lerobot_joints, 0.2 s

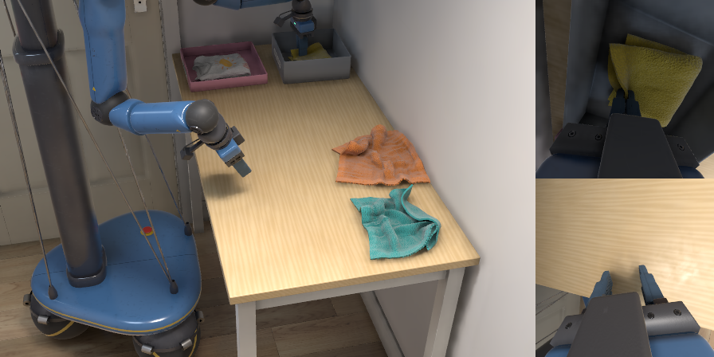R joints 47 -14 125 33 -106 -51, 348 -334 80, 41 32 -86, 30 -93 -21, 50. L joints 9 42 47 -3 -86 -1, 666 324 39, 4 5 -100, 14 -99 -5, 6. Torso joints 667. Base. Camera 147 -1751 1093, 15 79 -60, 98 -19 0
{"right_j1.pos": 47.0, "right_j2.pos": -13.6, "right_j3.pos": 124.9, "right_j4.pos": 32.5, "right_j5.pos": -105.8, "right_j6.pos": -51.1, "right_grip.pos": 53, "left_j1.pos": 9.4, "left_j2.pos": 41.8, "left_j3.pos": 47.1, "left_j4.pos": -2.7, "left_j5.pos": -86.4, "left_j6.pos": -1.3, "left_grip.pos": 6, "t1.pos": 666.8, "forward.pos": 0.0, "left.pos": 0.0, "turn_left.pos": 0.0}

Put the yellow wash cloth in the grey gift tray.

{"right_j1.pos": 47.0, "right_j2.pos": -13.6, "right_j3.pos": 124.9, "right_j4.pos": 32.5, "right_j5.pos": -105.8, "right_j6.pos": -51.1, "right_grip.pos": 53, "left_j1.pos": 9.7, "left_j2.pos": 41.7, "left_j3.pos": 47.3, "left_j4.pos": -2.7, "left_j5.pos": -86.6, "left_j6.pos": -1.6, "left_grip.pos": 23, "t1.pos": 666.8, "forward.pos": 0.0, "left.pos": 0.0, "turn_left.pos": 0.0}
